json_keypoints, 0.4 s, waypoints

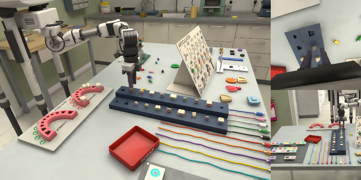R 728 -250 96, 0 1 -100, 28 96 1, 28. Base. Camera 854 -1025 531, -12 85 -52, 99 12 -5
{"arm": {"points": [728.8, -251.2, 216.4, 721.8, -273.1, 96.2, 735.2, -227.4, 96.5]}, "base": [0.0, 0.0, 0.000]}

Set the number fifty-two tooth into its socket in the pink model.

{"arm": {"points": [723.5, -252.4, 207.6, 716.8, -274.3, 87.4, 730.0, -228.6, 87.8]}}
